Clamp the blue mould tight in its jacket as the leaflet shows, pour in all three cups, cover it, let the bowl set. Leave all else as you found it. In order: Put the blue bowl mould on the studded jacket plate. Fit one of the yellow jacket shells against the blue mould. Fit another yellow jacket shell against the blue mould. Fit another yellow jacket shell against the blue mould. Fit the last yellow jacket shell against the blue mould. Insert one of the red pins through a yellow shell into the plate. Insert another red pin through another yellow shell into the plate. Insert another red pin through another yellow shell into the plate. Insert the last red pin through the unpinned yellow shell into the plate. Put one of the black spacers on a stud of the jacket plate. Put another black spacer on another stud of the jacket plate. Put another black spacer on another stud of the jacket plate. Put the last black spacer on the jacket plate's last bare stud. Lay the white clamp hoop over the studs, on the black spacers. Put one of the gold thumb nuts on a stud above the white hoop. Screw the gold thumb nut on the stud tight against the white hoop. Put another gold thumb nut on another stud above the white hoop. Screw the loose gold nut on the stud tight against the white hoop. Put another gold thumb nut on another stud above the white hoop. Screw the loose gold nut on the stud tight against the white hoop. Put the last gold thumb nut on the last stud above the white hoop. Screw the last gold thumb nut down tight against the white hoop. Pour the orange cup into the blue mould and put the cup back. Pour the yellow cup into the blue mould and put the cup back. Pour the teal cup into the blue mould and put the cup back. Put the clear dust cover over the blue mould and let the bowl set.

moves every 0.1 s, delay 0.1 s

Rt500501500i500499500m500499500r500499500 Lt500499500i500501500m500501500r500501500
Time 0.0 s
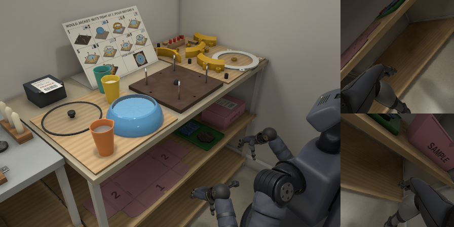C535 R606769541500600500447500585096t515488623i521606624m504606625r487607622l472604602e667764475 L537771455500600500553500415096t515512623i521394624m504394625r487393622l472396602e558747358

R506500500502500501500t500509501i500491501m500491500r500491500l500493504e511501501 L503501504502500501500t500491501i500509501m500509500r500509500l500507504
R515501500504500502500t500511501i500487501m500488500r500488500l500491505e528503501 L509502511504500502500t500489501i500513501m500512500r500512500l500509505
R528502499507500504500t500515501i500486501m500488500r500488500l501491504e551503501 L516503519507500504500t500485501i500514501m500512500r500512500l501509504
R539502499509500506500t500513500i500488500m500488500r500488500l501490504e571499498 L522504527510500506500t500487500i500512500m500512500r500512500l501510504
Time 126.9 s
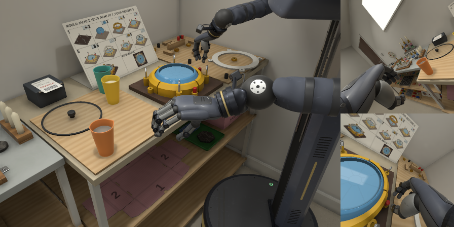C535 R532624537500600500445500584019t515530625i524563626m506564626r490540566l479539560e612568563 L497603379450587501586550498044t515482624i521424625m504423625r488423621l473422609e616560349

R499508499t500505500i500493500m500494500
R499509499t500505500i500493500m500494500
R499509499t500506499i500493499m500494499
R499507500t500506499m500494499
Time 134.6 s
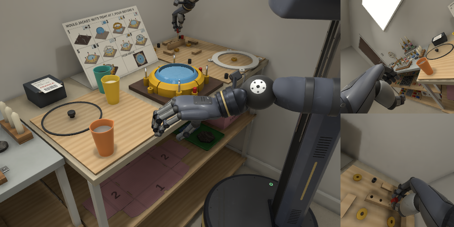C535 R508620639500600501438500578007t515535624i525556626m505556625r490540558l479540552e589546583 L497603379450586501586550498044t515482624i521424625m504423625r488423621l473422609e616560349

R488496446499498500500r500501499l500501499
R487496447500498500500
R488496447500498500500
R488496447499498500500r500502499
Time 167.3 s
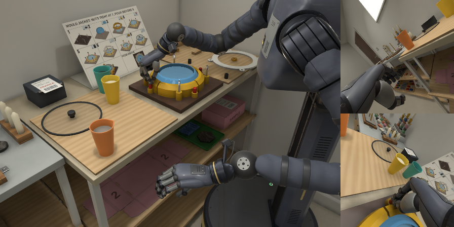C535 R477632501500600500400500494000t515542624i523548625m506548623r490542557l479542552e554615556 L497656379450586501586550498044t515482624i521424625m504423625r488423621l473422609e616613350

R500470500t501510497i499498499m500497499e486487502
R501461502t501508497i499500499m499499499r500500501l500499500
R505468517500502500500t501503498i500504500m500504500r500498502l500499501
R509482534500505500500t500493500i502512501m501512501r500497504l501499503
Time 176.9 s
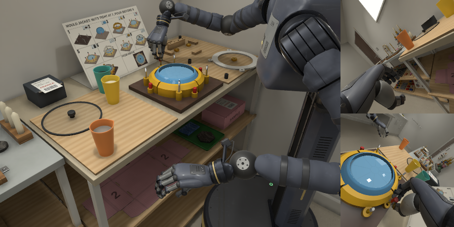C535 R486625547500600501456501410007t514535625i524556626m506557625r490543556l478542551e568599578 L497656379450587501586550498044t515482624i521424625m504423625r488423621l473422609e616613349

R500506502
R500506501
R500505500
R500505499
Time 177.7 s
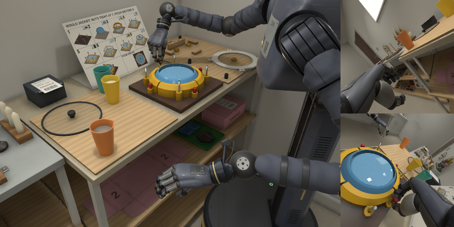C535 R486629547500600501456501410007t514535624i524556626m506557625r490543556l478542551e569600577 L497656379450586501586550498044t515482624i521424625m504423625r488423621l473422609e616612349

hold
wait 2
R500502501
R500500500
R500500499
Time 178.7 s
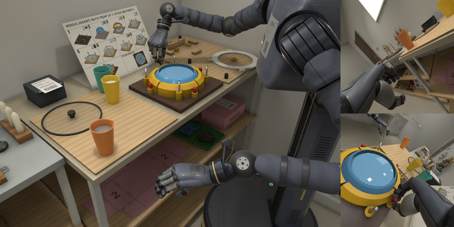C535 R486629547500600501456501410008t514534624i524557626m506557625r490543556l478542551e569600577 L497656379450587501586550498044t515482624i521424625m504423625r488423621l473422609e616613349

Rt500497500i500503500m500503500
Rt500496500i500504500m500505500
Rt501494500i500508500m500507501r500500503l500499501
Rt501496500i499506500r500499504l501497503
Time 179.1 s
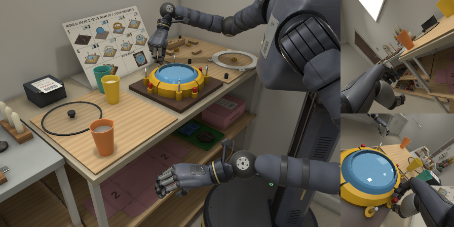C535 R486629547500600501456501410016t514530624i525561626m506562625r490543556l478542551e569600577 L497656379450587501586550498044t515482624i521424625m504423625r488423621l473422609e616613349

Rt501498500r500498507l500499504
Rl500499503
Rm501500500r500500503l500500502
Rr500500502l500500502
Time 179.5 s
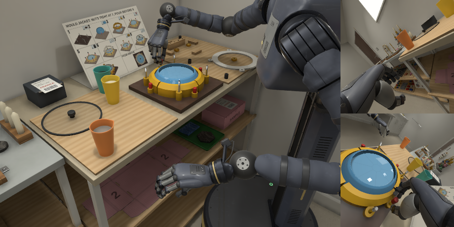C535 R486629547500600501456501410024t515527624i524566626m506566626r490541563l478540556e569600577 L497656379450587501586550498044t515482624i521424625m504423625r488423621l473422609e616612349

R499500501r500500502
R499499501l500500502
Rr500500502
R500499500r500499501l501500502
R500499500
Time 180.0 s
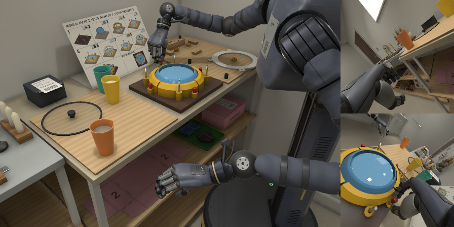C535 R486629547500600501456501410024t515527624i523566626m507566626r490541565l478540558e569600577 L497656379450587501586550498044t515482624i521424625m504423625r488423621l473422609e616613349

Rl501500501
hold
hold
R500491500t500494500i500506500m500507500
R499484499
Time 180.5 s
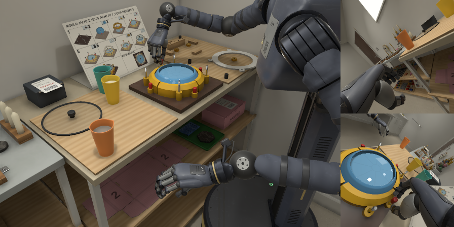C535 R486629547500600501456501410024t515527624i523566626m507566626r490540566l479540559e569600577 L497656379450587501586550498044t515482624i521424625m504423625r488423621l473422609e616613349

R494490497
R490501495
R492510496
R497513499
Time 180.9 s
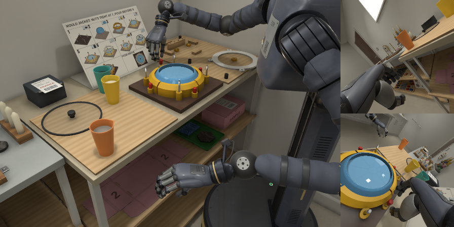C535 R484625546500600501456501410036t515522624i524572626m507573626r490540566l479540559e566599576 L497656379450586501586550498044t515482624i521424625m504423625r488423621l473422609e616613349

R500509500
hold
R500501500
hold
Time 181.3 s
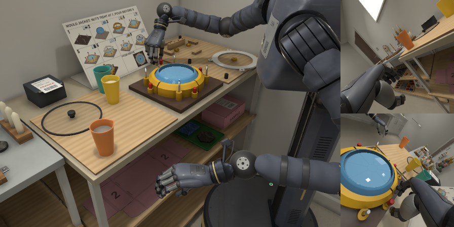C535 R483629546500600501456501410036t515521624i524572626m507573626r490540566l479540559e566601576 L497656379450586501586550498044t515482624i521424625m504423625r488423621l473422609e616613349

R500500500t500505500i500495500m500495500
Rt500506500i500494500m500494500
Ri500494500m500494500
Rt500505500i500494500m500494500
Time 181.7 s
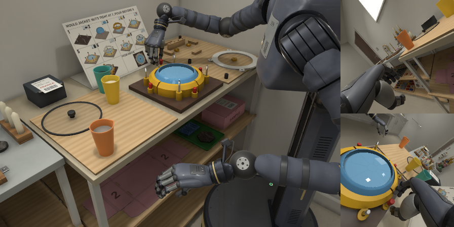C535 R483629546500600501456501410029t515525624i524568626m507569626r490540566l479540559e566601576 L497656379450587501586550498044t515482624i521424625m504423625r488423621l473422609e616613349

Rt500505500i500494500m500494500
Rt501500500i500494500m500494500
Ri500494500m500494500
Ri500494500m500494500
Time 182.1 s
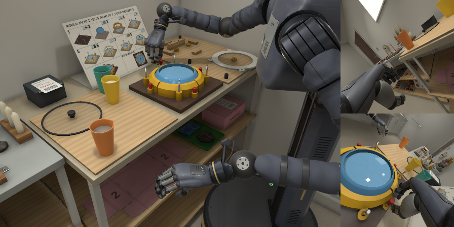C535 R483629546500600501456501410018t514529625i524561626m507562626r490540566l479540559e566601576 L497656379450587501586550498044t515482624i521424625m504423625r488423621l473422609e616613349

Rt500499500i500493500m500494500
Ri500493500m500494500
Rt500503499i500497499m500499499
Rt500509498i499496498m499497498r500500499
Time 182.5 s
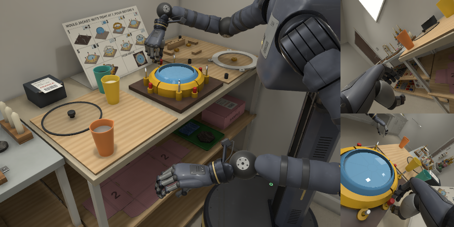C535 R483629546500600501456501410012t515527625i524554626m507554626r490540566l479540559e566601576 L497656379450587501586550498044t515482624i521424625m504423625r488423621l473422609e616613349

Rt501515497i498493497m499494497r500500497l500500498
Rt502515497
Rt501505499i500501499m500498499r500500497l501500497
Rt501504500i501500500m500499501r500500497
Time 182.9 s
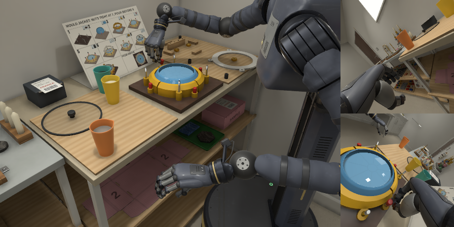C535 R483629546500600501456501410000t515537623i522546624m506549623r490540564l479540558e566601576 L497656379450587501586550498044t515482624i521424625m504423625r488423621l473422609e616613349

Rt500499501i502504501m501502502r500500503l500499503
Rt500502501
Rt500503501
R501500500t501504501
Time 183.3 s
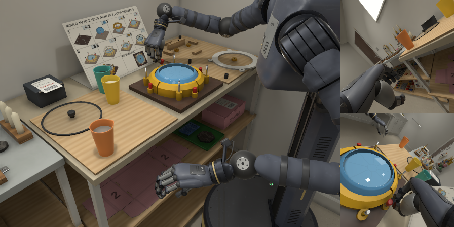C535 R483629546500600501456501410000t514537624i523547624m507550625r490540566l479539560e566601576 L497656379450587501586550498044t515482624i521424625m504423625r488423621l473422609e616613349

R503500501t501506500
R505500503t501505499i500499500m499498500l500500499
R506499503t501509497i499496499m499496499r500501498l500501498
R506499503i499495498m499496498r500500497l501500497
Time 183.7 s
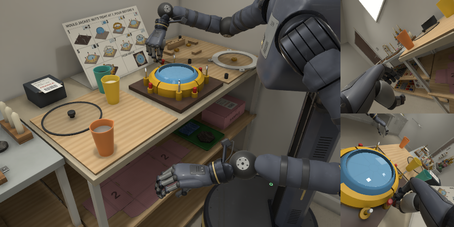C535 R484629546500600501456501410000t515540625i524548625m506550625r490540566l479539560e567601576 L497656379450587501586550498044t515482624i521424625m504423625r488423621l473422609e616613349

R504501502t501508497m500496498r500500497l501501497
R502504501t502510497i498495498m500495498r500500497
Rt502507498i499501500m500498499r500500497l500500498
Rt502508498r500500497l500500498
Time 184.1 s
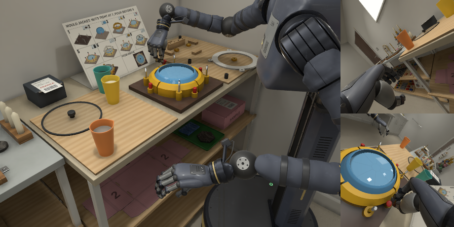C535 R486630547500600501456501410000t514540625i523546624m506548625r490540562l479540556e569601577 L497656379450587501586550498044t515482624i521424625m504423625r488423621l473422609e616613349

Rr500501498l500501498
Rt502511496i500499499m500497498
R499499500t502509496
R497498499t502508497i500500499m500498498r499501499
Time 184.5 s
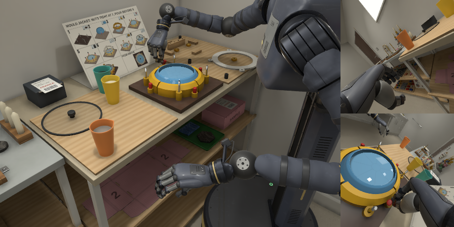C535 R486630547500600501456501410000t514540624i523547624m506549625r491541560l479541554e569601577 L497656379450587501586550498044t515482624i521424625m504423625r488423621l473422609e616613349

R496495499t502511496i499498499m499497498
R497493499t502514496m499495498l500500499
R499491500t502509497i500504501m499499499
R501490500t501496500i502512502m500510501r500500502l501499502
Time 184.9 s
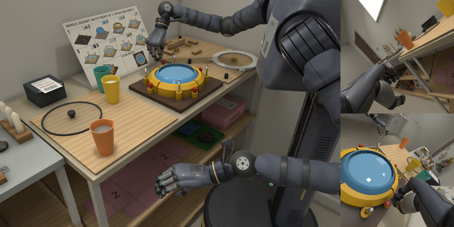C535 R484628547500600501456501410000t514541624i523547624m506549625r490541559l478541553e567600577 L497656379450587501586550498044t515482624i521424625m504423625r488423621l473422609e616613349

R503492501t501484500i502516501m500520501r500500504l501498504
R504495502t501481501i502519501m501520501r500499504l500499503
R505498502i500518499m500513500r500500502
R505498502i499511499r500500502l500500502
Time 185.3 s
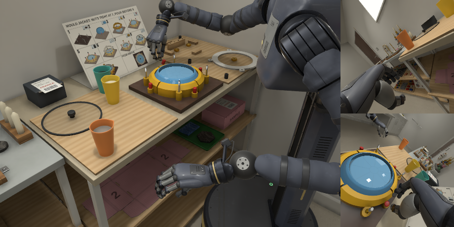C535 R485625547500600501456501410020t515529624i524561626m506566625r490541562l479539557e568599577 L497656379450587501586550498044t515482624i521424625m504423625r488423621l473422609e616613349

R504498501r500500502
Rr500500502
Rr500500502l500500501
hold
hold
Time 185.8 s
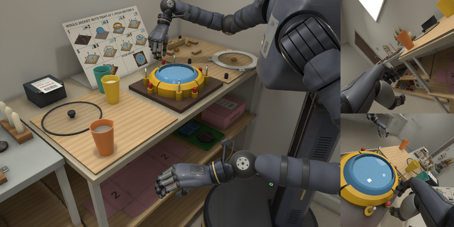C535 R487624547500600501456501410035t515522625i523571625m506571625r490541566l478539559e569599578 L497656379450587501586550498044t515482624i521424625m504423625r488423621l473422609e616613349

hold
R500500500
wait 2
R502500501498500504500t500507499i500495500m500495500
R505500502497500508500
R508500503496500511500t500506500i500495500m500495500
R509500503495500512500t500504500i500495500m500495500
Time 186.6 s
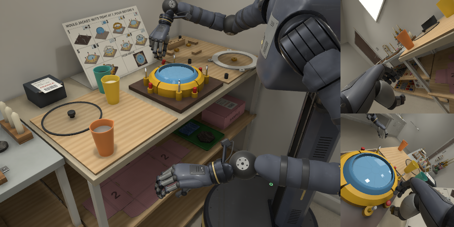C535 R488624548494600498456496410026t515527624i523568625m506568625r490541566l478539559e573599579 L497656379450587501587550498044t515482624i521424625m504423625r488423621l473422609e616613349

R509502504494500513500t500503500i500495500m500495500
R508502504494500513500t500504500i500495500m500495500
R507502503495500511500t500504500i500495500m500495500
R505502502496500509500t500504500i500495500m500495500
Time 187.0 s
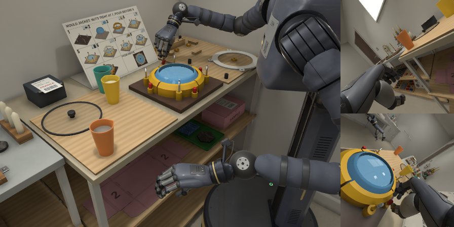C535 R491624549475596490458480411016t515531624i523562625m506562625r490541566l478539559e586601581 L497656379450587501586550498044t515482624i521424625m504423625r488423621l473422609e616612349

R503502501498500505500t500504500i500495500m500495500
Rt500504500i500494500m500495500
R499501500t500504500i500494500m500495500
R499502500t500505500i500494500m500495500
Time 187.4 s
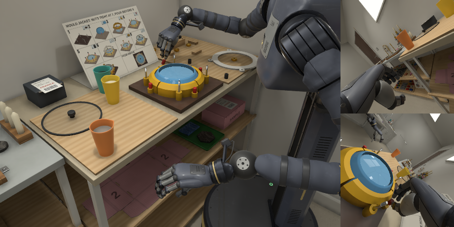C535 R492625549467594487460474412005t515536624i523556626m506556625r490541566l478539559e591603580 L497656379450587501586550498044t515482624i521424625m504423625r488423621l473422609e616612349

R499503499t499505500
R499504499t499505500
R498503499t500503499i500497499m500498499l501500500
R498503499t501507497i499496498m500496498r500500498l501500499
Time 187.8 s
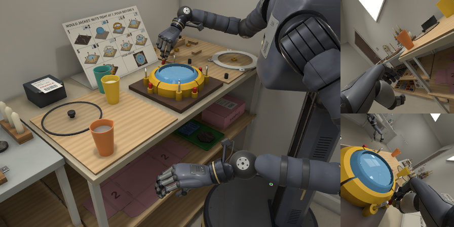C535 R491626549467594487460474412000t515541625i524551626m506551626r490541566l478539559e590603580 L497656379450587501586550498044t515482624i521424625m504423625r488423621l473422609e616613349

R498502499501500499500t501505498i499497499m500497499r500500497l501500497
R498500499502500496500t500504499r500500497
R496500499502500494500t501507498i499494498m500496499r500500497
R495500498503500493500t501508497i499496498r500500497l500501498
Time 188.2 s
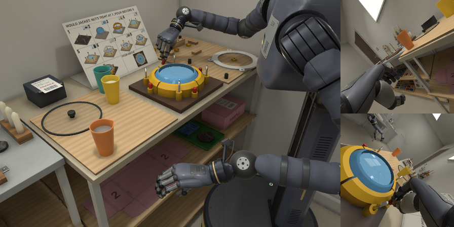C535 R491627549470595488459476412000t515541624i524550626m506550625r490541563l479539557e589603580 L497656379450586501586550498044t515482624i521424625m504423625r488423621l473422609e616613349

R494499497503500492500t501507497i499495498
R494499497503500492500r500501498
R494500497503500492500t500507498
R494500497504500492500
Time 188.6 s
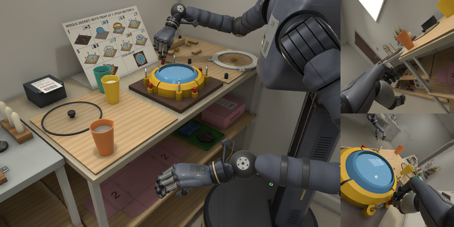C535 R489626548481598492457485411000t515541624i524549625m507549625r490541561l479540555e581601580 L497656379450586501586550498044t515482624i521424625m504423625r488423621l473422609e616613350

R494500497504500492500
R494500498503500492500
R495500498503500493500
R496500498502500494500
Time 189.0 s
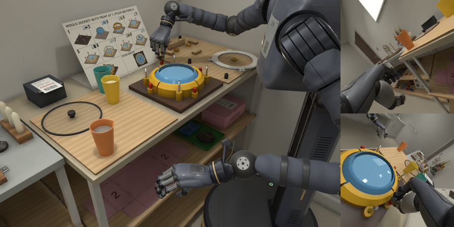C535 R487626547493600498456495410000t515541624i524549625m507549625r490541560l479540555e573600579 L497656379450586501586550498044t515482624i521424625m504423625r488423621l473422609e616613350

R497500499502500496500
R498501500501500497500
R499501500t500506498i499498499m499498498
Rt501507498i498496499m499497498
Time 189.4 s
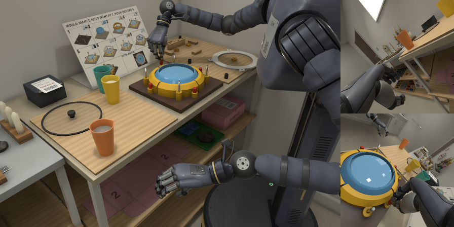C535 R486626547500600501456501410000t515541624i524549625m507549625r490541560l479540555e568599578 L497656379450586501586550498044t515482624i521424625m504423625r488423621l473422609e616613349

hold
hold
hold
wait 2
R499501500
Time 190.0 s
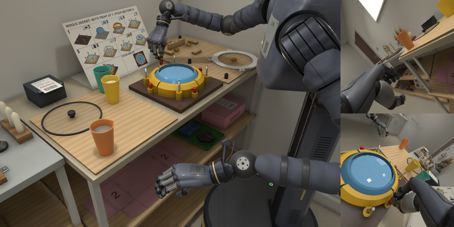C535 R486626547500600500456501410000t515541624i523549625m506549625r490542560l479540555e568599578 L497656379450586501586550498044t515482624i521424625m504423625r488423621l473422609e616613349

R497501500
R496502500
hold
R499504500
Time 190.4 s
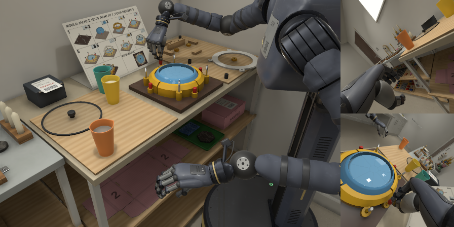C535 R485626547500600500456501410000t515541624i524549625m506549625r490541560l479540555e567599577 L497656379450586501586550498044t515482624i521424625m504423625r488423621l473422609e616612349

R499505500
R500507500
R501509501t501508497i499495498
R501511501t501507497l500500499
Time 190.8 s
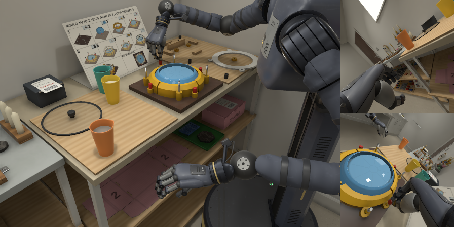C535 R485626547500600500456500410000t515541624i524549625m506549625r490541560l479540555e567599577 L497656379450586501586550498044t515482624i521424625m504423625r488423621l473422609e616612349

R501512501t501507498
R501513501
R501514501
R501514501t501509497i498494498
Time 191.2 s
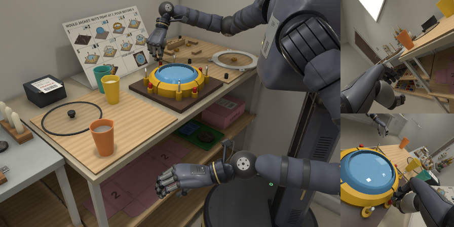C535 R485628547500600500456500410000t515541624i524549625m506549625r490542560l478540554e568600577 L497656379450586501586550498044t515482624i521424625m504423625r488423621l473422609e616613350

R501514501
R501516501t501510497m500496498r500501498l500501499
R500517500t502511497i498494498
R500517500t502512496i497493498m500495498r500501498l500501498
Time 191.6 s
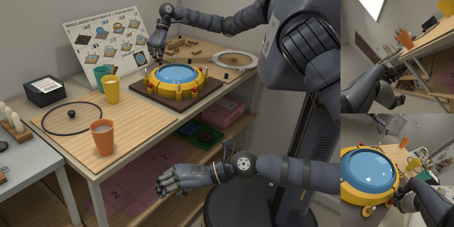C535 R485630547499600500455500411000t514542624i524549625m506549625r490542559l478541553e568601577 L497656379450586501586550498044t515482624i521424625m504423625r488423621l473422609e616612350

hold
hold
R502513500i498493497m499495497r499500498
R503509499
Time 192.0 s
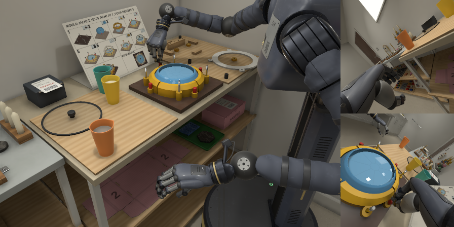C535 R485630547499600501455500410000t514542624i523549625m506549625r490543557l478541552e568601577 L497656379450586501586550498044t515482624i521424625m504423625r488423621l473422609e616613350

R503507498
R503507498
R502508498
R502510499
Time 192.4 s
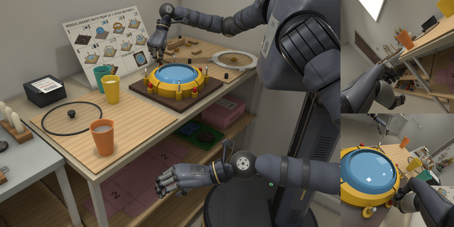C535 R485630546499600501455500410000t513541624i523546624m505548625r489543556l478541552e569601577 L497656379450586501586550498044t515482624i521424625m504423625r488423621l473422609e616613349

R501511500
R500513501
R500514501
R500516502t502507497i499498499m500498499r500500501
